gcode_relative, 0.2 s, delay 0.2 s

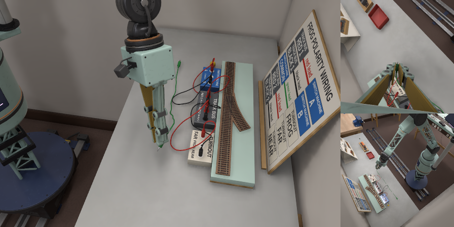R 779 275 984, 34 -15 -93, -92 16 -37, 10. Base. Camera 1155 -53 1595, -49 48 -73, 70 72 0

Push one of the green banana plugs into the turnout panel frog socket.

G91 G1 X0.3 Y9.2 Z2.0 A6.5 B-0.8 C-5.0 S5.2
